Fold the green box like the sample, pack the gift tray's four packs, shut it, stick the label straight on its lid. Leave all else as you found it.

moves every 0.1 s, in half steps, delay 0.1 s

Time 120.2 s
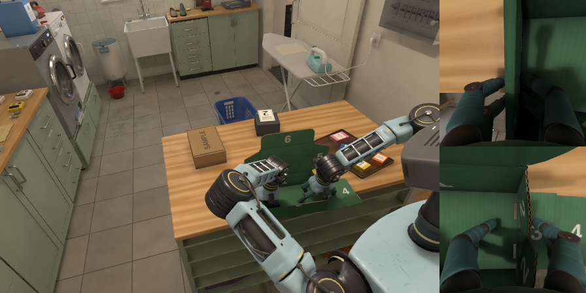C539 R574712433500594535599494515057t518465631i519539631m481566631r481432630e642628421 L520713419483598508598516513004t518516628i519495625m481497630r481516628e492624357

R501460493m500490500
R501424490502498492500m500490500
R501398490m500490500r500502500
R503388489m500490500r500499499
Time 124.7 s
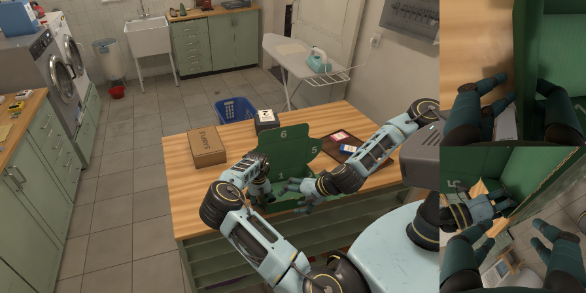C539 R542685404444575536563566460061t518461631i519539631m481539631r481460632e637622419 L519713425508600502599491515021t518520630i519483629m481499629r481521630e487633356

R473534508500494500500e474516503
R460546511500492500500
R457552513500490500500
R457550513
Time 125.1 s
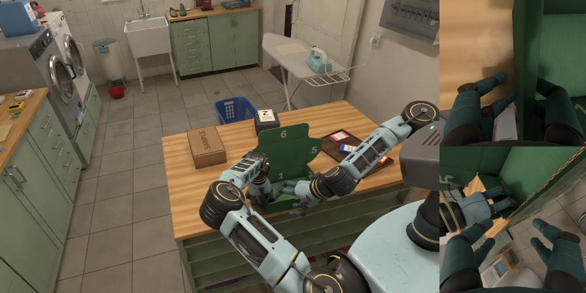C539 R537690405443575534565566462061t518461631i519539631m481539631r481460632e634624419 L519713425508600502599491515021t518520630i519483629m481499629r481521630e487633356

R459552513500492500500
R464548513
R469544510
R481534506 Lm500503498
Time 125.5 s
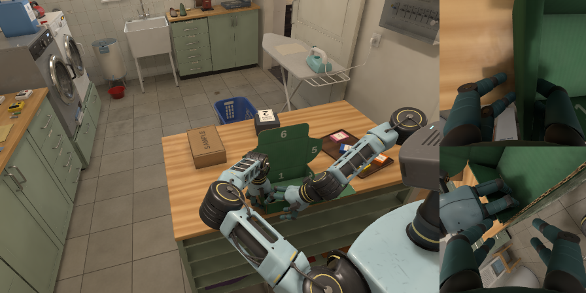C539 R531699408442575532566566464061t518461631i519539631m481539631r481460632e628630420 L519713425508600502599491515021t518520630i519483629m481499629r481521630e487633356

R490522503501500502500
R498514501
R502510499e498502501
R502510499
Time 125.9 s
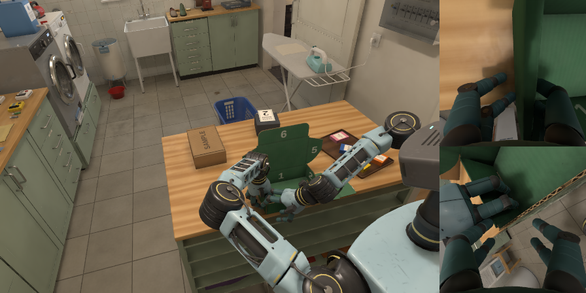C539 R529703408442575532566566465062t518461631i519539631m481539631r481460632e625633420 L519713425508600502599491515021t518520630i519483629m481499629r481521630e487633356

R502510499
R502512499
R502512499 Lm500503499
R502514499
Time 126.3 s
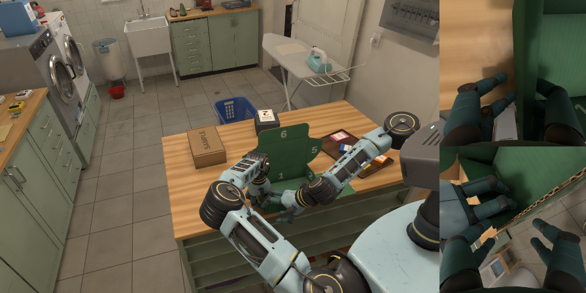C539 R529704408441574532566567465065t518458631i519539631m481539631r481460632e625633421 L519713425508600503599491515021t518520630i519483629m481499629r481521630e487633356

R500514500t500504501
R500516500t500506501
R500518500
R500520500t500509501
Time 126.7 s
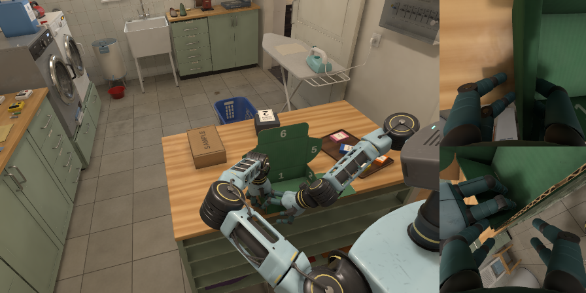C539 R529705408441574533565568466068t518455631i519539631m481539631r481460632e625634421 L519713424508600503599492515021t518520630i519483629m481499629r481521630e487633357

R500520500t500511501 Lm500505498
Rt500513500
Rt500515500
Rt500516500
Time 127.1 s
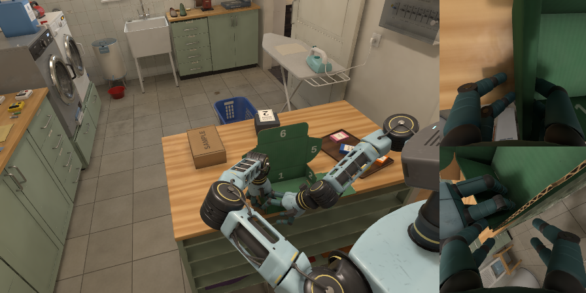C539 R529705408440573534565569466069t518454631i519539631m481539631r481460632e625635421 L519713424508600503599492515021t518520630i519483629m481499629r481521630e487633357

Rt500518500
Rt500519500 Lm500504498
Rt500520500
R500518500t500521500
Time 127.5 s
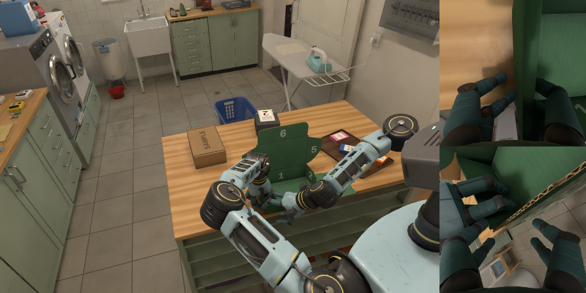C539 R529705408440573534564569467068t518455631i519539631m481539631r481460632e625635421 L519713424508600503599492515021t518520630i519483629m481499629r481521630e487633357

Rt500522499
Rt500523499
Rt500524499
R502522499t500524499
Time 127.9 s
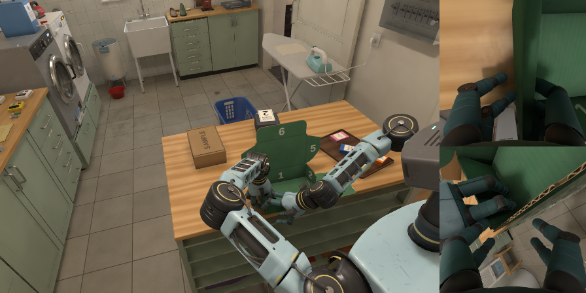C539 R529705408440572534564569467067t518456631i519539631m481539631r481460632e625635421 L519713424508600503599492515021t518520630i519483629m481499629r481521630e487633357

R502524499t501525499
R502526499t500526498
Rt500527498
Rt500528498
hold
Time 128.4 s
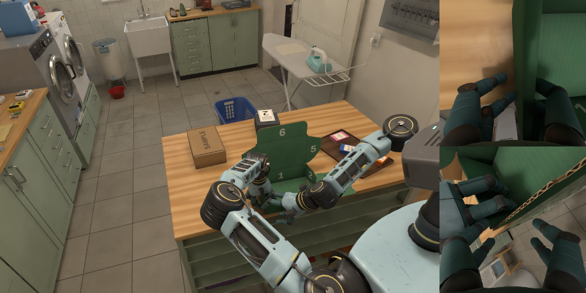C539 R529705408439572535564570467067t519456631i519539631m481539631r481460632e624636421 L519713424508600503599492515021t518520630i519483629m481499629r481521630e487633357

Rt500529497
Rt500530497
Rt499531497
Rt499532497
Rt499532496
R502520499
R502506499
